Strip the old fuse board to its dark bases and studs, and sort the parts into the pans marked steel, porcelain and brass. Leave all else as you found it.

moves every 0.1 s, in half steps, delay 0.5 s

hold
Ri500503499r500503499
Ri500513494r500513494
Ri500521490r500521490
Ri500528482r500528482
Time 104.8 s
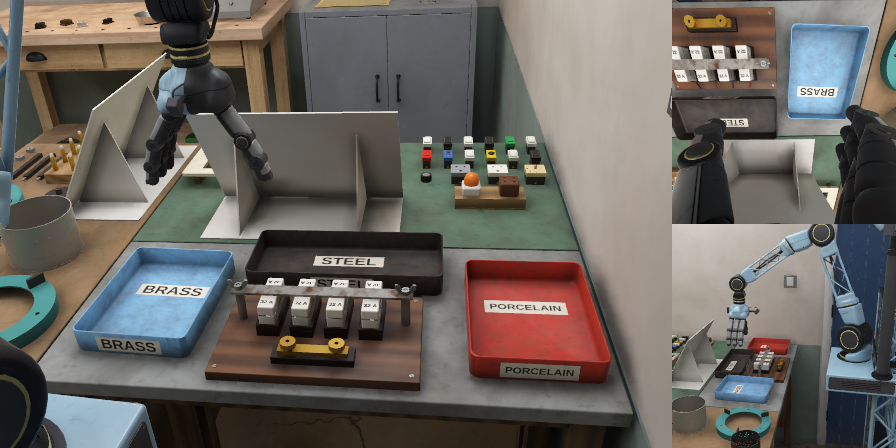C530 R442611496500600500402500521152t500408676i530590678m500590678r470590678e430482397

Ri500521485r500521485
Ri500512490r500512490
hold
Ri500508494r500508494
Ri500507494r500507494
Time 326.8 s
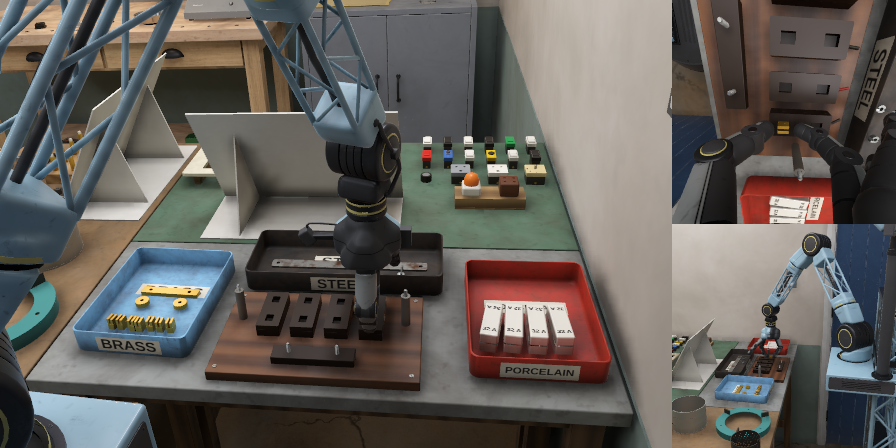C530 R504660458500600500515500599026t500474676i530625657m500524678r470625657e467497399

R500504496m500495500
R500502494m500496500
R500498494t500506498i500499501m500495498r500499501
R500496498t500511497i500493506m500489496r500495504
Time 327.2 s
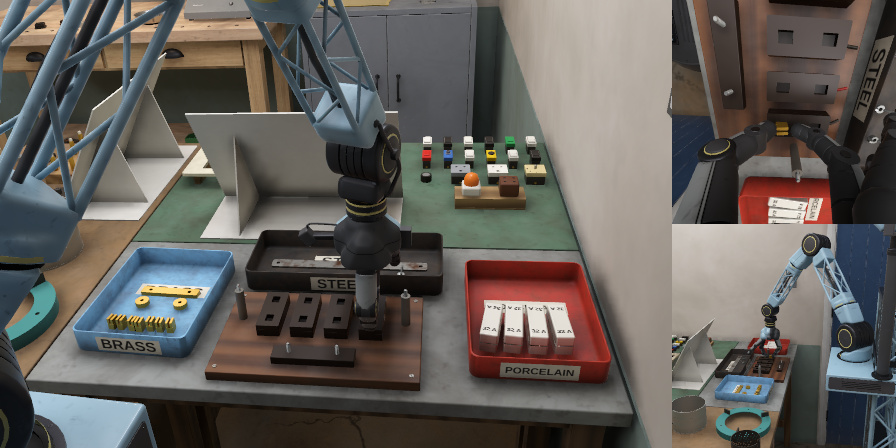C530 R504660459500600500515500599018t500478676i530625657m500519678r470625657e468498400

R500492500t500515495m500484492r500493506
R500486500i500492506m500484493r500493506
R500482500i500492506m500483493r500492506
R498474498i500492506r500492506
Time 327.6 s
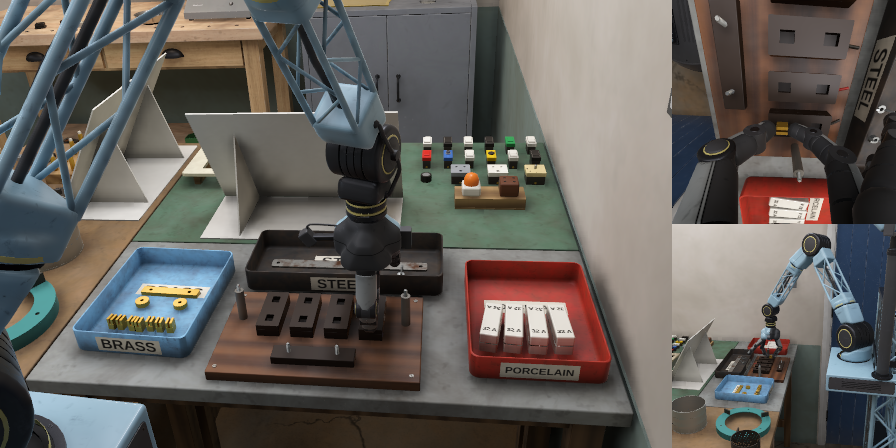C530 R504660458500600501515499599014t500477676i530625657m500515678r470624657e468498399

R498464498i500492505r500492506
R484450502i500492505r500492505
R456438507498498500500i500492505r500492505
R418444514498496500500i500492505r500495503
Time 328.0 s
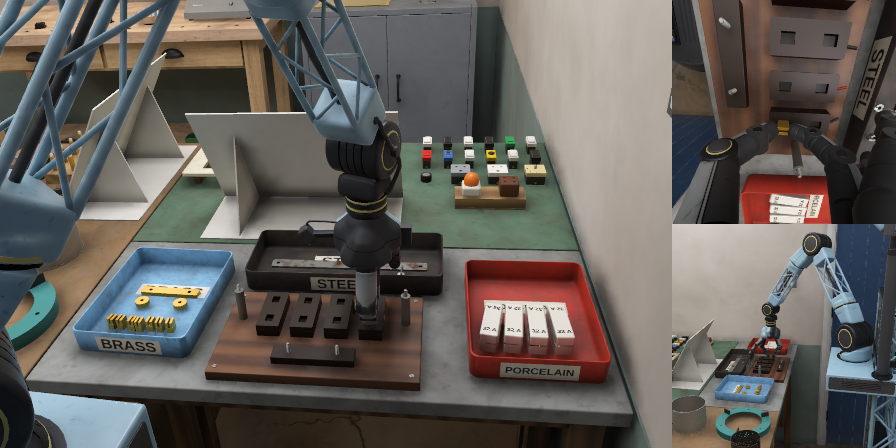C530 R504658458500600500515500599010t500481675i530616664m500515677r470617664e466497398

R382466518500494500500i500492505r500494503
R362490521500494502500i500492504
R354500521500494502500
R354500521500494502500r500495502
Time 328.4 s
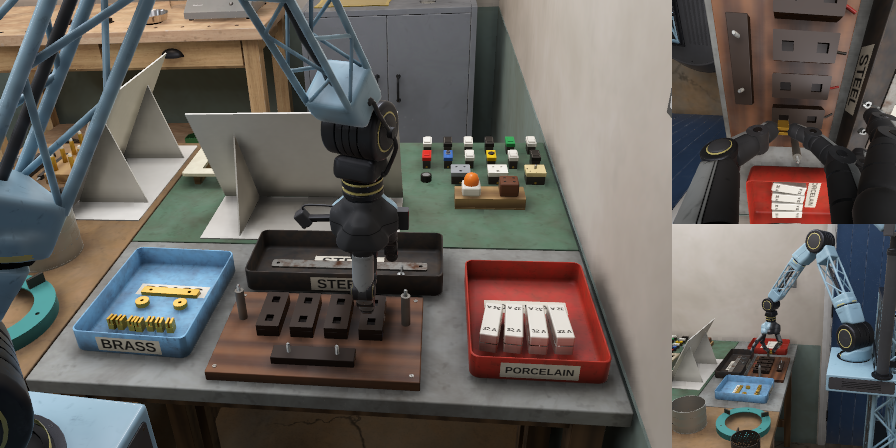C530 R501648459500600500514500599010t500481675i530606670m500515677r470607671e460491394

R354500521500494500500i500497501r500495502e448486509
R354500521498494502500e452490511
R356500523500494502500t500511496r500497501e450492515
R358510521500494502500e454498525
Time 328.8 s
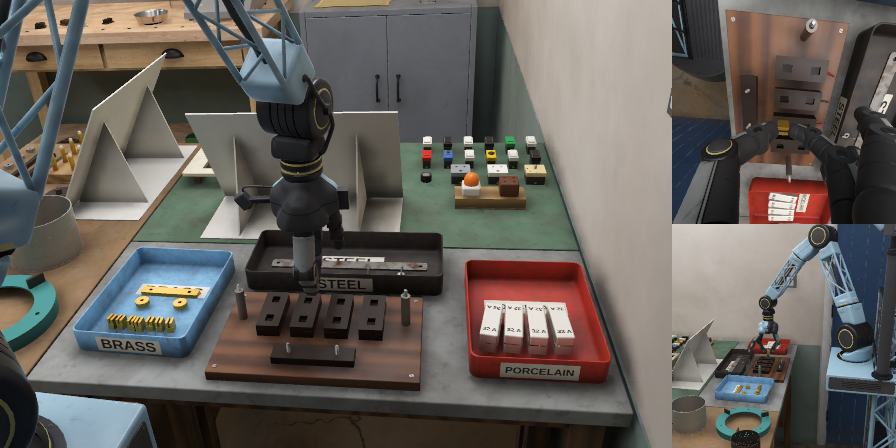C530 R475644462500600500510500599010t500481675i530597675m500515677r470601674e446485394

R366526521
R396544514500496502500
R442556509
R478548502
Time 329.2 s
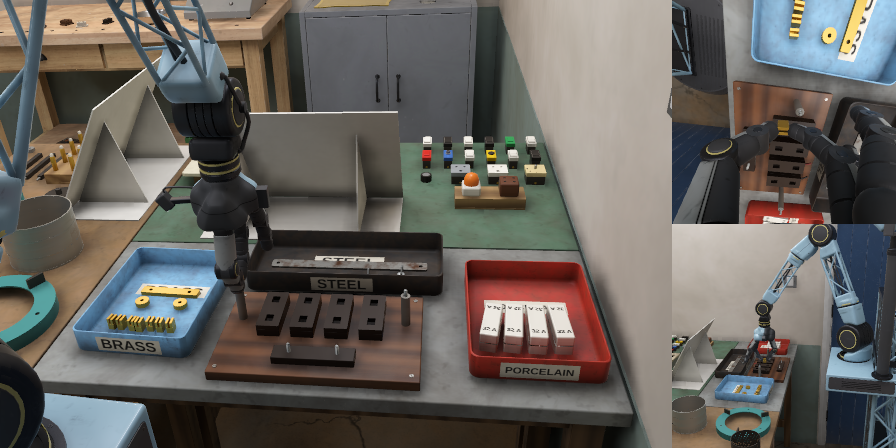C530 R449644466500600500507500600010t500481675i530595676m500515677r470596675e437483396

R496526500
hold
hold
R502500500
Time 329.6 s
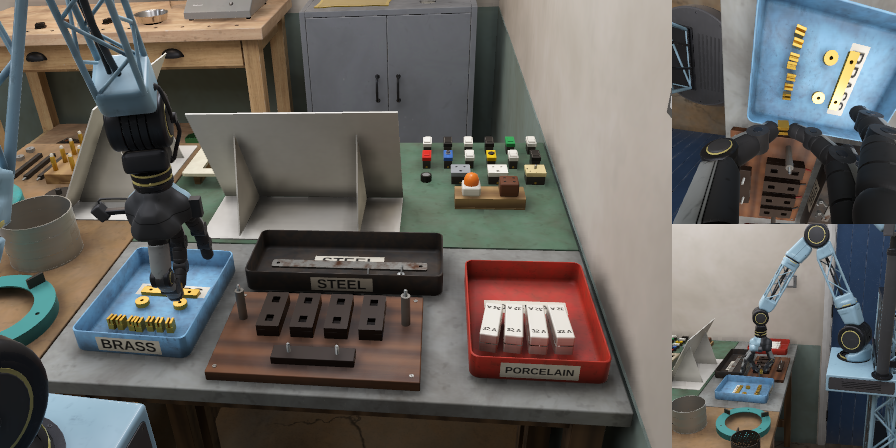C530 R424652469501600500503500600010t500481675i530594676m500515677r470595676e429485406

R502504500
R502524502
R502546504
R500556504
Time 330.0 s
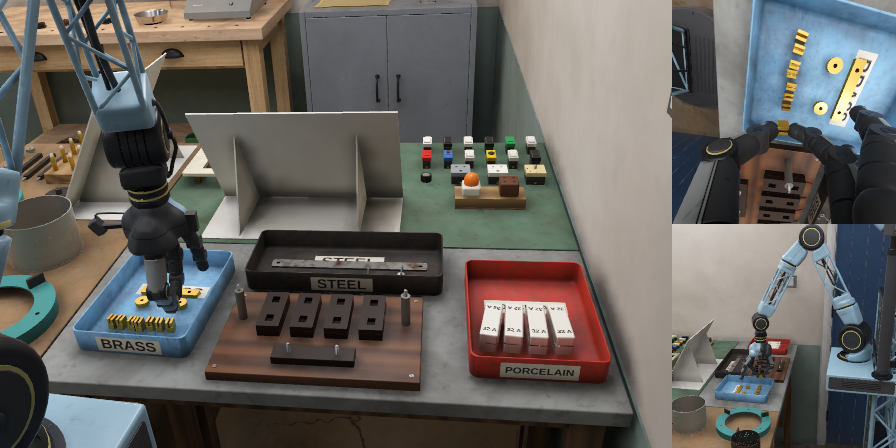C530 R424655469500600500503500600010t500481675i530594676m500515677r470595676e429487409

R500548502
R500532500
R500518500
R500508500
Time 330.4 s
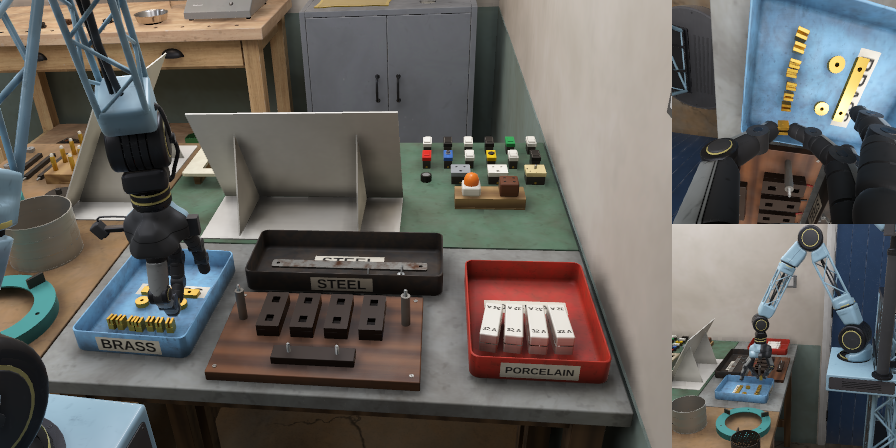C530 R424660470500600500503500600010t500481675i530594676m500515677r470595676e430489413

hold
hold
R500498500t500505498m500491496
Rt500501500m500499500
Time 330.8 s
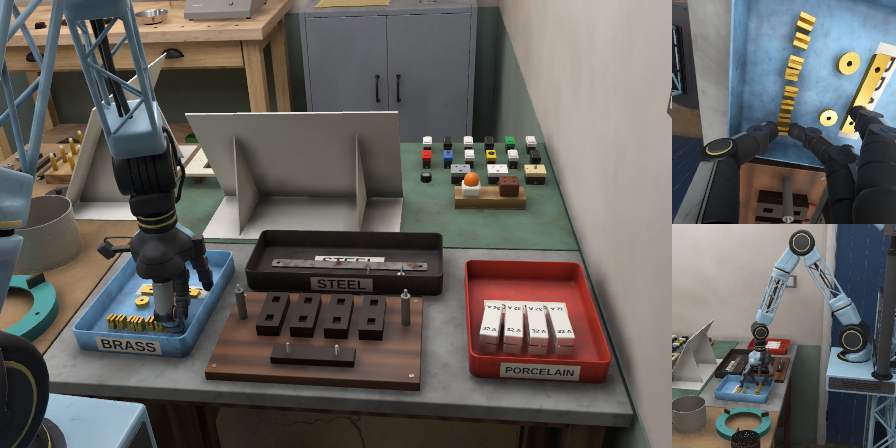C530 R424667470500600500503500600010t500481675i530594676m500515677r470595676e431493420

Rt500499500m500501500
Rt500499500
Rt500499500m500500499
R500494500t500499500m500501500
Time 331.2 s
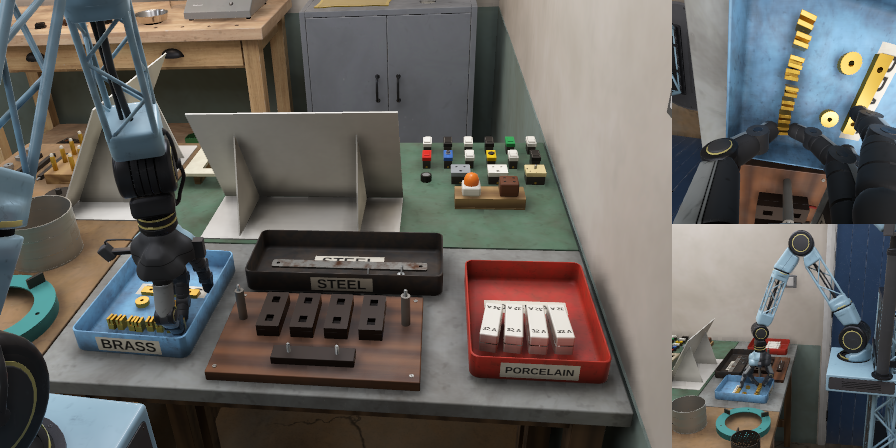C530 R424667470500600500503500600010t500481675i530594676m500515677r470595676e431493421

R502470500500498500500t500495500i500502499m500505500r500502499
R504444500500492500500t500492500i500515492m500509500r500514493
R514428500500472500500t500494500i500517491m500507500r500520489
R526426501500450500500t500497500i500517490
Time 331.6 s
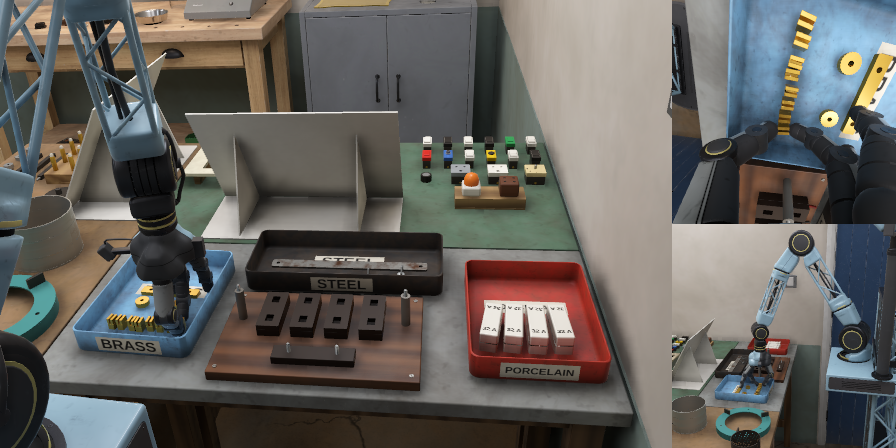C530 R424667470500600500503500600014t500479676i530594676m500517678r470595676e431493420

R536432503498436500500i500516489r500516489
R540450503498426500500i500514490r500512491
R542468503498418500500i500511492r500509493e547498465
R546480503498412500500r500505496
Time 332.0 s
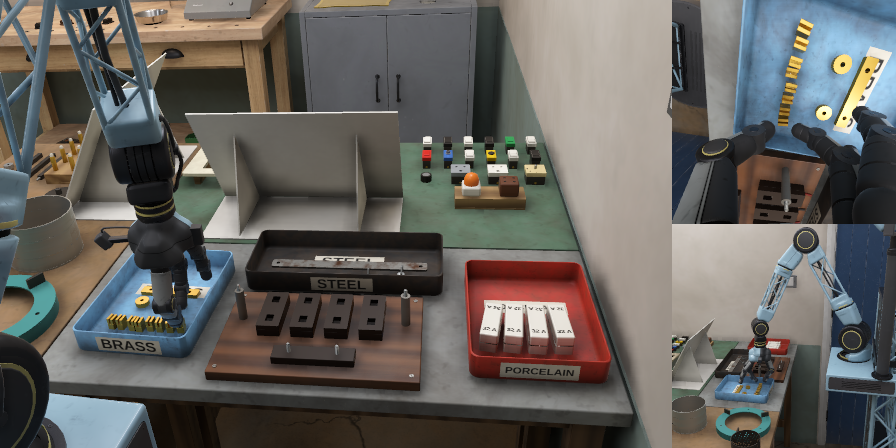C530 R425658470500600501495499600027t500473676i530605671m500524677r470606671e431489412

R548486503500412500500i500502498
R554494505500418500500
R570502505500430500500i500502498
R570520507500450500500i500503497
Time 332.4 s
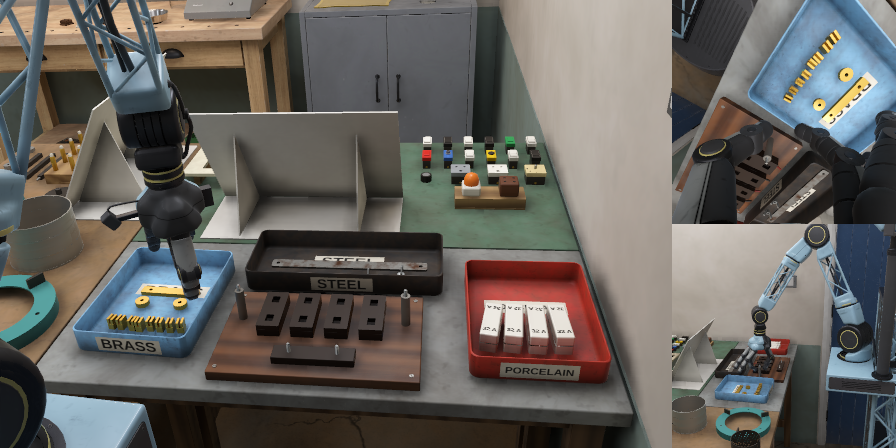C530 R432647471500600500447500585028t500473676i530623659m500525678r470623659e438485401

R546548505500474500500r500502498
R518562502
R502548500i500504496
R500526498
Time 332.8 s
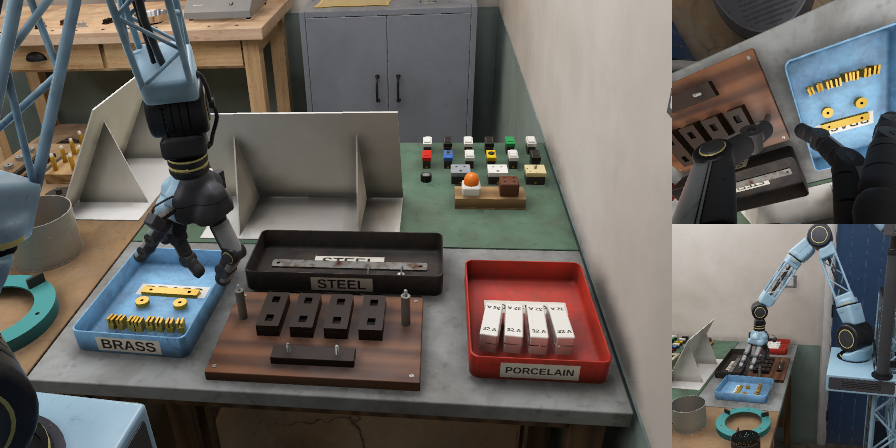C530 R444645472500600500409500542029t500473676i530622660m500525678r470623658e449488397

hold
hold
hold
hold
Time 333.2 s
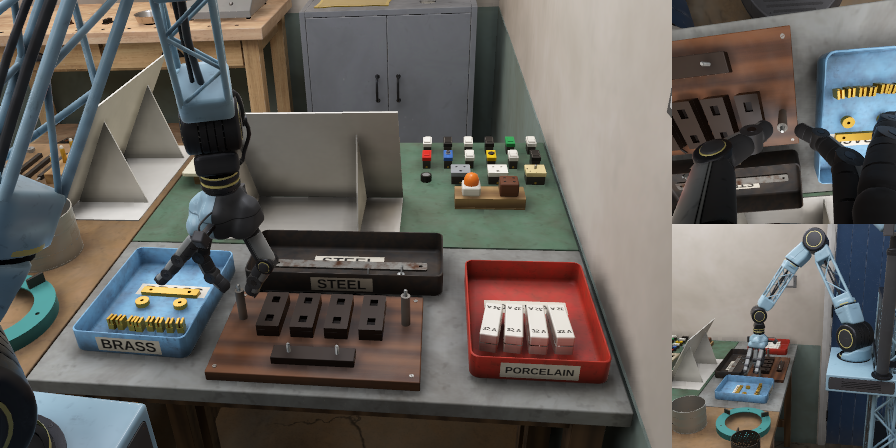C530 R450655472499600500405500531029t500473676i530622660m500525678r470623659e457493403

hold
hold
R498500500
hold
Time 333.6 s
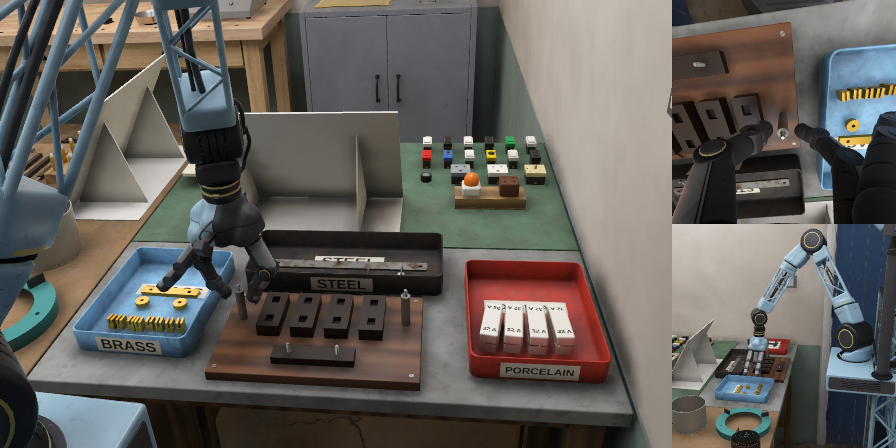C530 R450656472500600500405500531029t500473676i530622659m500525678r470623659e457494404

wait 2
Rt500503500i500503497m500498500r500502498
R502502500t500506500m500495500
Rt500510500m500491500
Rt500507500i500503497m500493500
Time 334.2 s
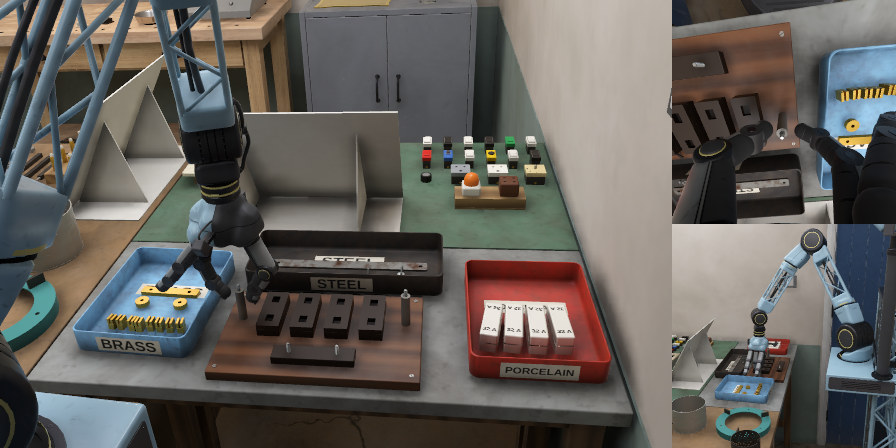C530 R450656472500600500405500531028t500473676i530622659m500525678r470623659e457494404

Rt500505498i500502498m500493498r500501499
Rt500501500i500503497m500500501r500503497
Rt500499500m500498501
Rt500505499i500503497m500494498r500502498
R500496498t500512495i500500499m500482492r500499501
R500492498t500519492i500496503m500474486r500495504
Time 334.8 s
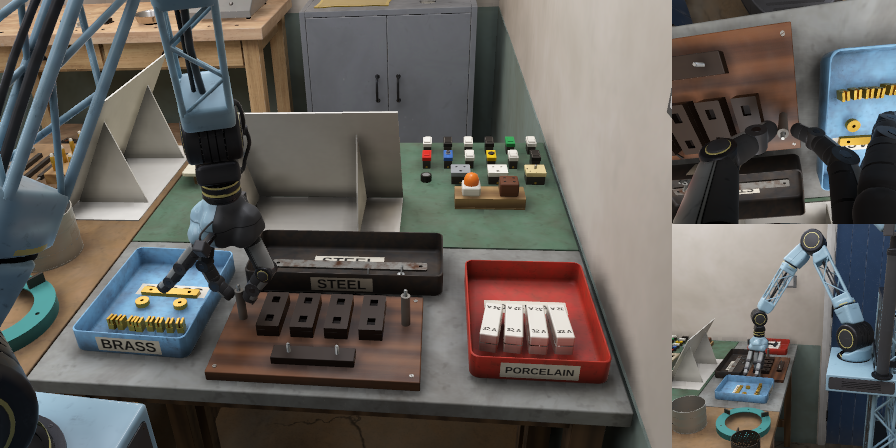C530 R450657472500600500405500531013t500480676i530621660m500517678r470622659e457494404

R500484500i500494505m500476488r500492506
R500476500i500495504m500475488r500491507
R500462500t500517493i500496502r500492506
R500450500i500497502r500492505
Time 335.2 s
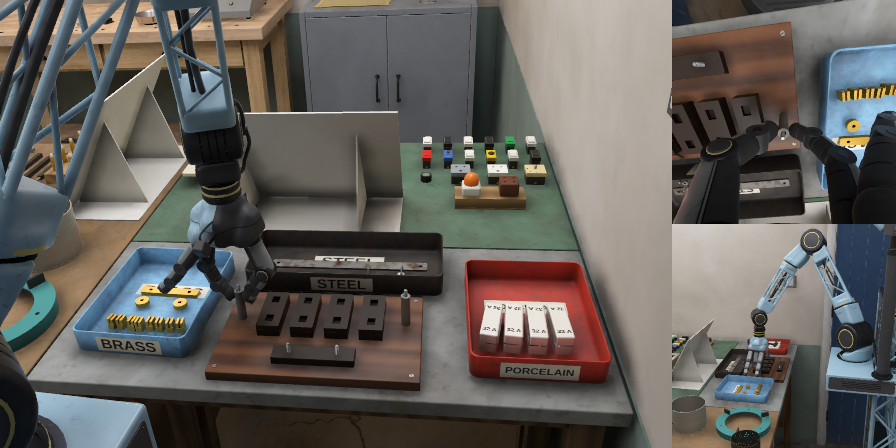C530 R450657472500600500405500531011t500481676i530620661m500515678r470621660e457494404

R498442500r500496502
R504438502i500494504r500498501e485480458
R524438518i500495503r500495503
R553442539i500497502r500493504
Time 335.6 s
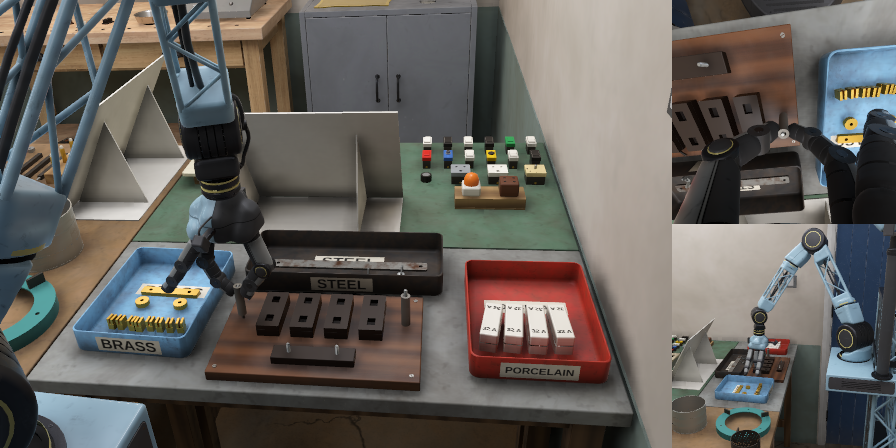C530 R450653472500600500405500531008t500483675i530612668m500514676r470613667e455492400

R581464562
R602488578i500499501
R614502584i500499500r500497501
R614506584i500501499r500497501
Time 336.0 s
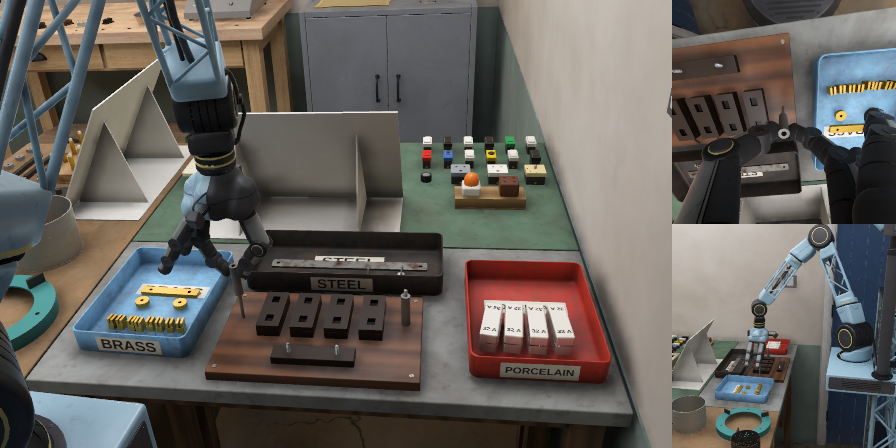C530 R450641472500600500405500531007t500483675i530607671m500514677r470607670e452487392

R604524578
R589548568i500506496r500496501
R557564543
R524558520
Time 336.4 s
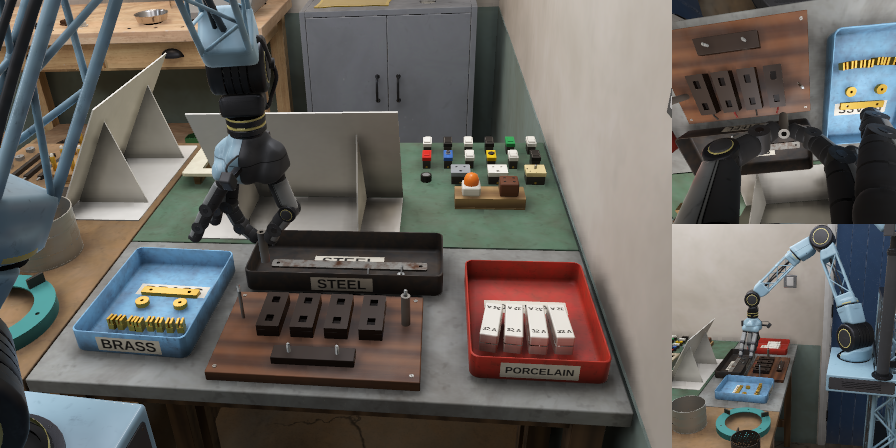C530 R467635486500600500405500531007t500483675i530605672m500514677r470601674e463494397

R504536504
hold
hold
hold
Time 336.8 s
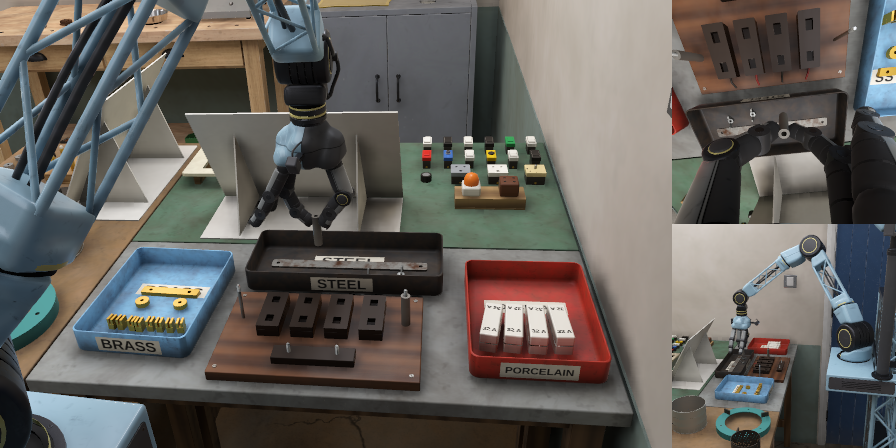C530 R487641501499600499405499531007t500483675i530602674m500514677r470596675e475507407

hold
R500526500
R500550502e520526518
R502560502
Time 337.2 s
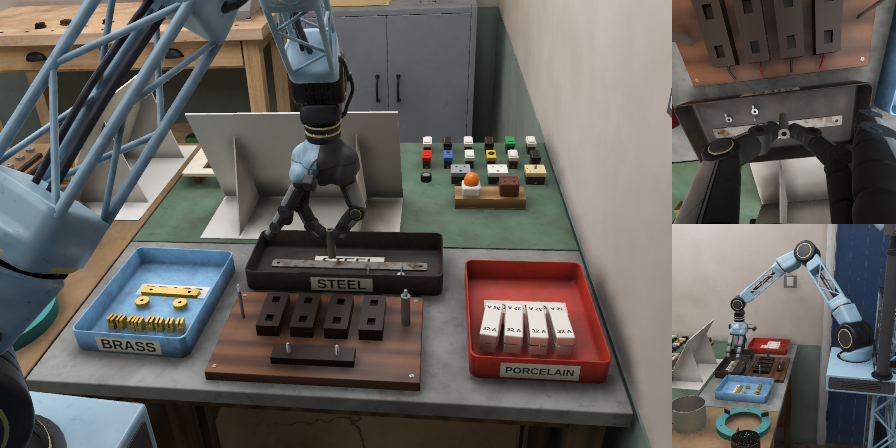C530 R489648502500600500405500531007t500483675i530603673m500514677r470594676e477509410

R502548502
R500530500
R498518500
R500508500
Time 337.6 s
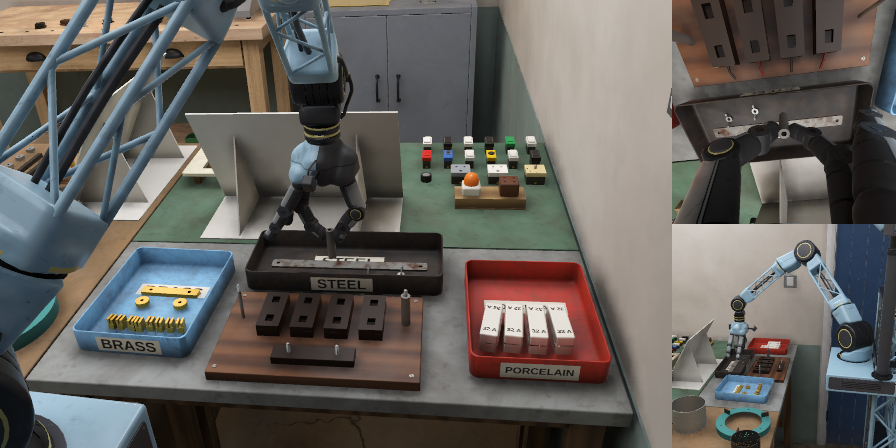C530 R489651502500600500405500531007t500483675i530604673m500514677r470595676e478511411

hold
hold
Rt500513495i500503498m500481492
R500496500t500504499i500501499m500493498
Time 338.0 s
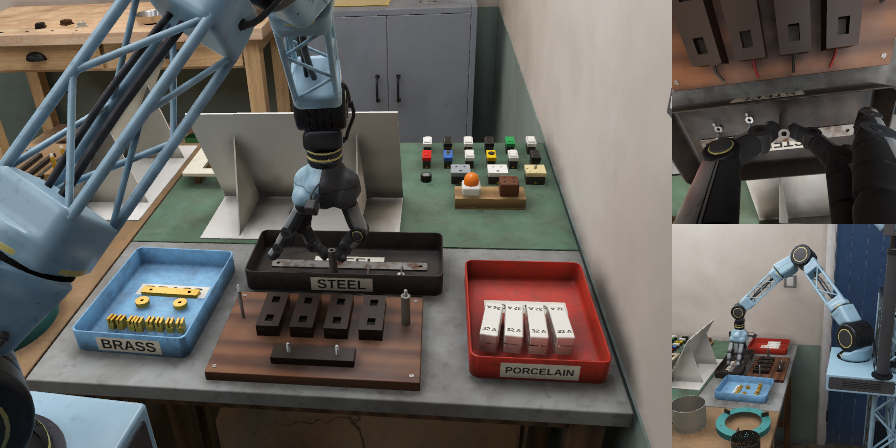C530 R489660502500600500405500531007t500483675i530604673m500514677r470595676e480515414

Rt500499500i500501500m500501500
hold
Rt500499499
R502496498m500500499
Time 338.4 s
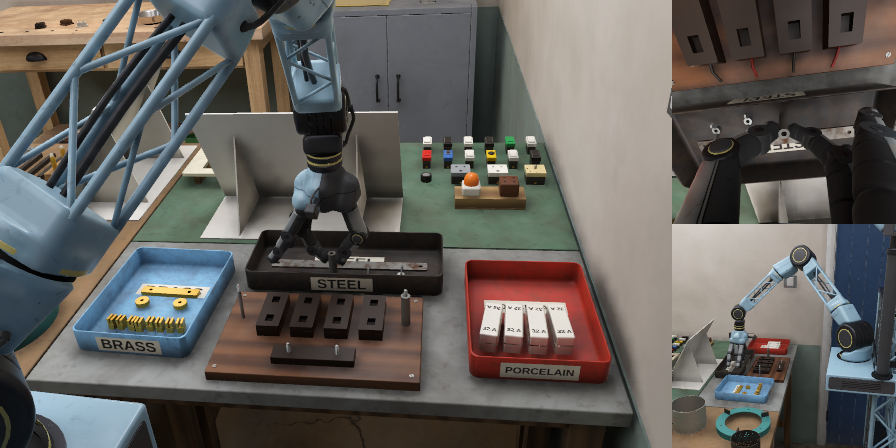C530 R489660502500600500405500531008t500483675i530603673m500514677r470595676e480515414

R502474496t500497500i500502499m500503500r500504498
R508448488t500492500i500509494m500508500r500512494
R525432463t500491501i500513491m500508501r500520489
R547432437t500494501i500508494r500517490
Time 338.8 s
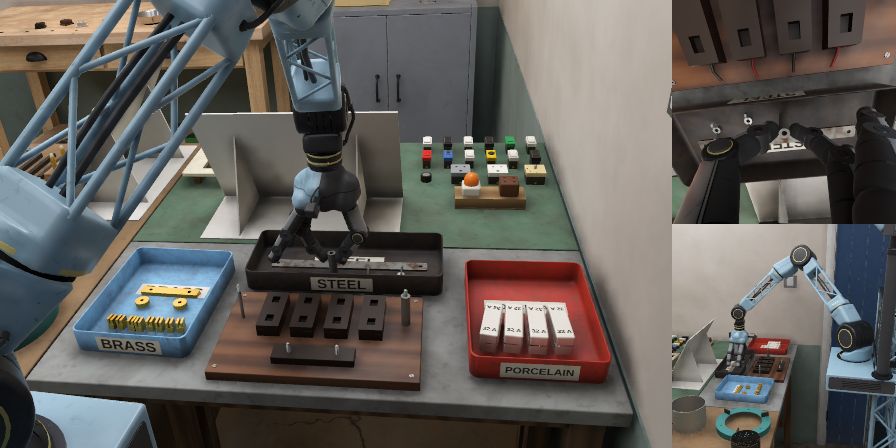C530 R489660502500600500405500531012t500481675i530603673m500517677r470595676e480515414

R564454413i500512490r500514491
R572478401i500510492r500511492
R574496396i500509492r500509493
R576500396i500505495r500506495
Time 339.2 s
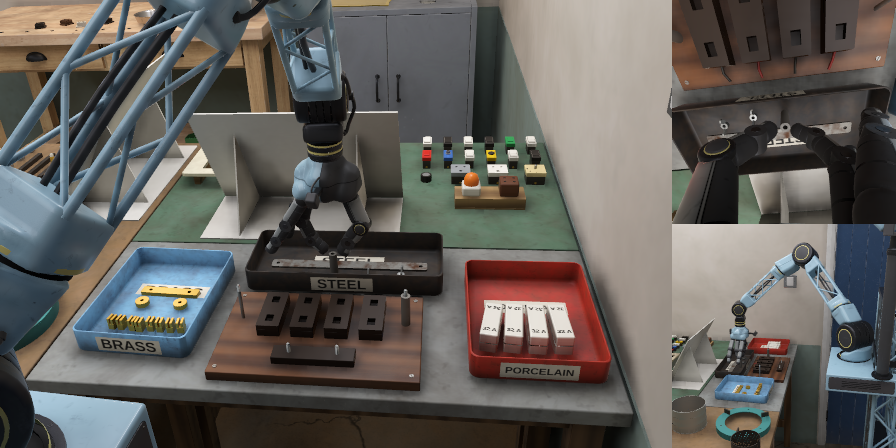C530 R491651499500600500405500531023t500476675i530610669m500522677r470605671e479510409

R574506396r500504497
R568516407i500502499e523500442
R545538439e527516469
R518556476
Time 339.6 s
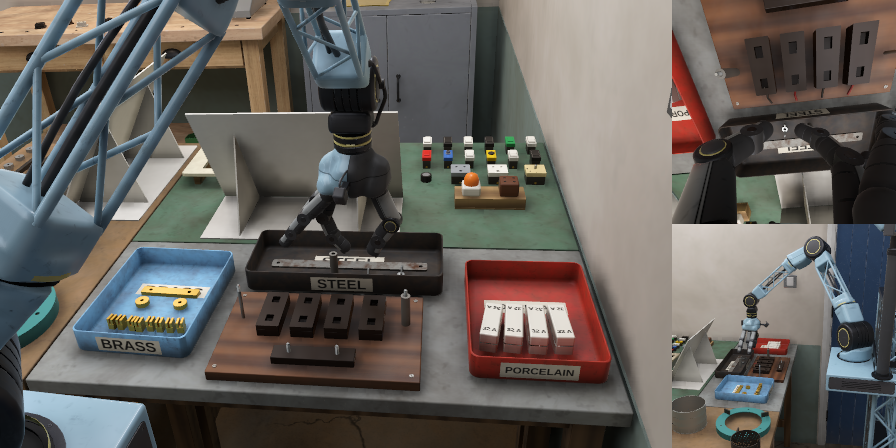C530 R503645483500600501405500531028t500473676i530621660m500525678r470619661e479504397

R500554498
R498532502
R500512498
hold
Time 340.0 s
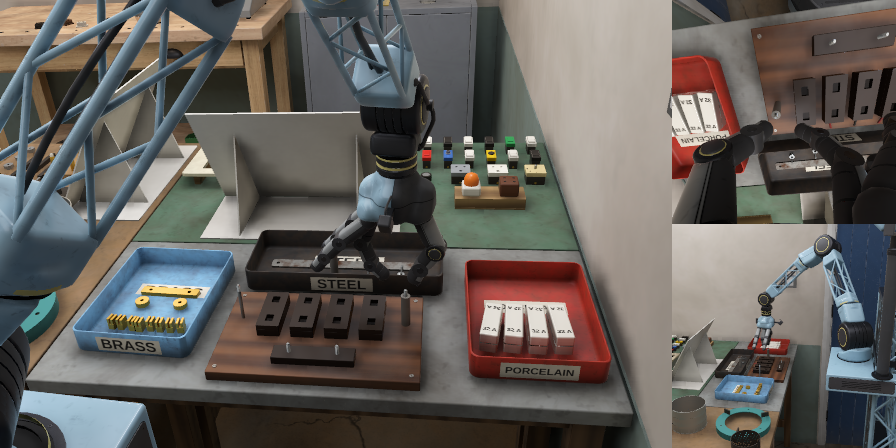C530 R518648462500600501405500531028t500473676i530625657m500525678r470625657e484503381

hold
hold
R498502502t500502500m500499500
R498504504t500505500m500495500
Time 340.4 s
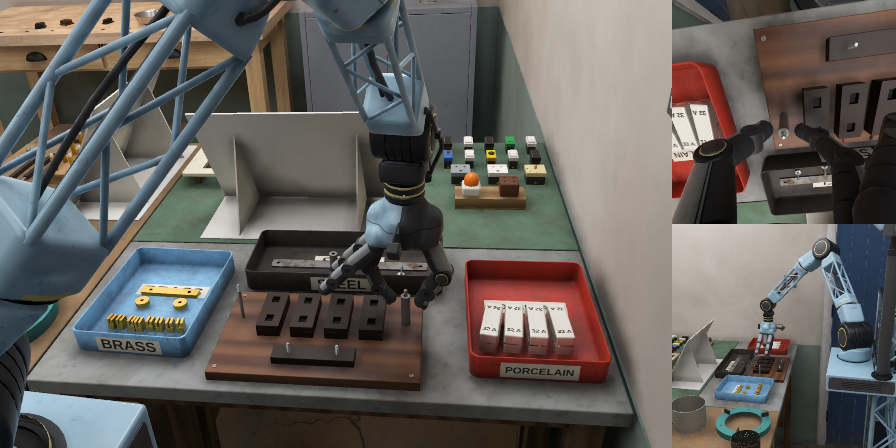C530 R518656462500600500405500531028t500473676i530625657m500525678r470625657e487507384

Rt500509500m500492500
Rt500510500m500489500
Rt500505499i500499501m500493498r500499501
Rt500501500i500500499m500499500r500500499
Rt500503499i500499500m500496499
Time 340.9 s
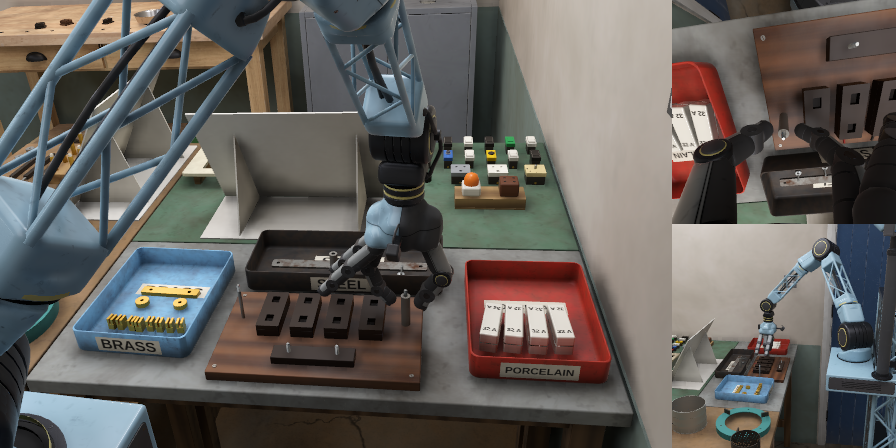C530 R518657462500600500405500531027t500474676i530625657m500524678r470625657e487507384

Rt500511496i500497503m500485494r500497502
R498496500t500518493i500494505m500475489r500496504
R500492500t500519491i500492506m500473486r500494505
R500484500t500519492i500491507r500494505
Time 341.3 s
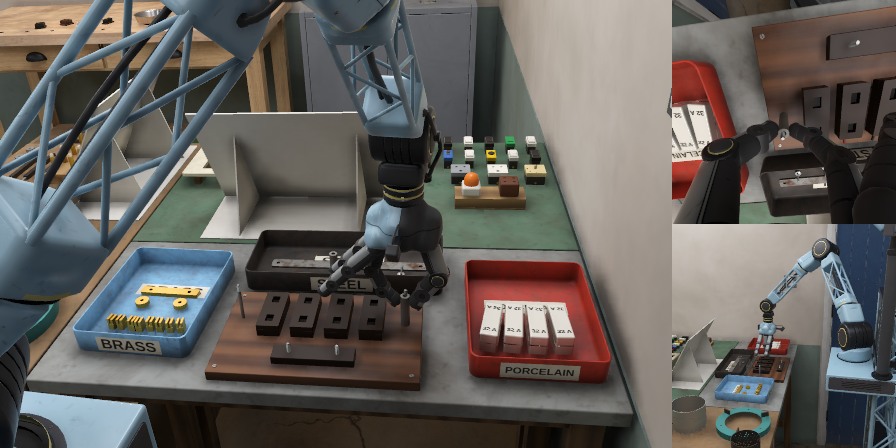C530 R518657462500600500405500531012t500481676i530624657m500516678r470625657e487507385

R498476500i500493505m500474487r500493505
R498462500i500497502r500494504
R498450500i500499501r500496503
R500440500r500495503
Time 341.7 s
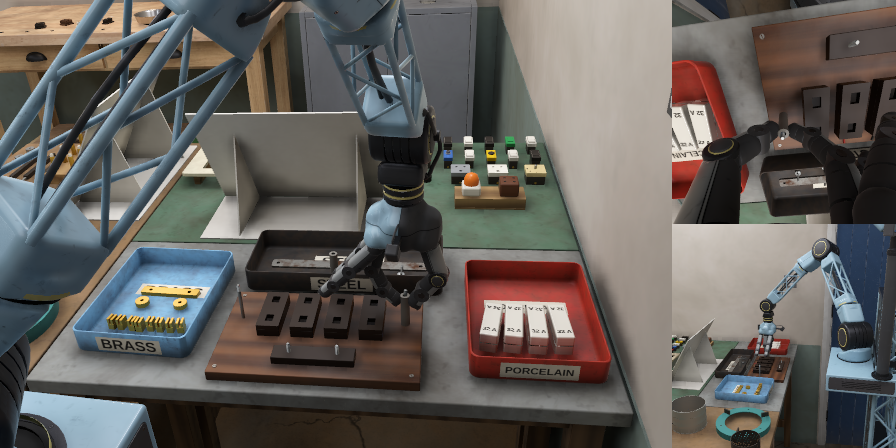C530 R518656462500600500405500531008t500482676i530617664m500514677r470617664e487507384

R500438504
R509438530i500501499r500498501
R515442564r500497502
R526464603r500496502
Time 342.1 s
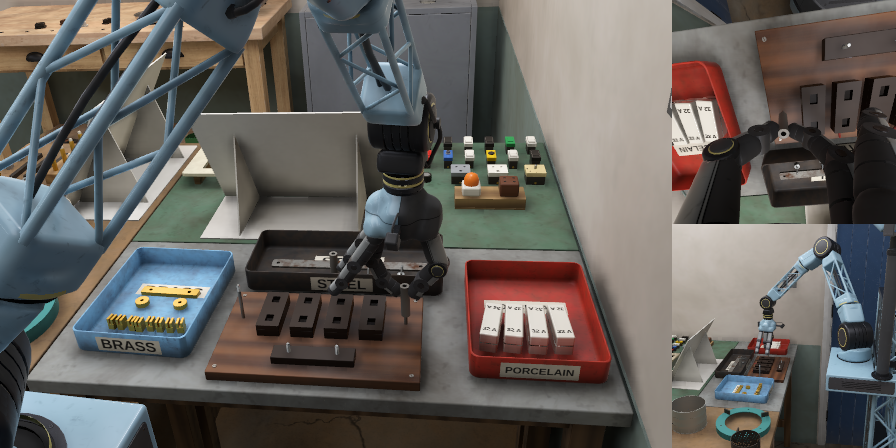C530 R518651462500600500405500531007t500483675i530606671m500514677r470610669e485505383

R531490625e542558575
R531524629
R528548613r500497501
R517562572
